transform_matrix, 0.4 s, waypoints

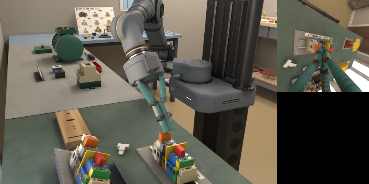R 428 411 99, -16 57 -81, -80 40 44, 2. Base. Camera 756 975 437, -37 -86 -35, -92 40 1
matrix: -0.577 -0.802 -0.156 0.428 -0.716 0.404 0.569 0.411 -0.393 0.440 -0.807 0.099; gripper: 0.002
base: 0.000 0.000 0.000

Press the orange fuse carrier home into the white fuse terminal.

matrix: -0.574 -0.803 -0.162 0.430 -0.728 0.410 0.550 0.409 -0.375 0.434 -0.819 0.094; gripper: 0.000
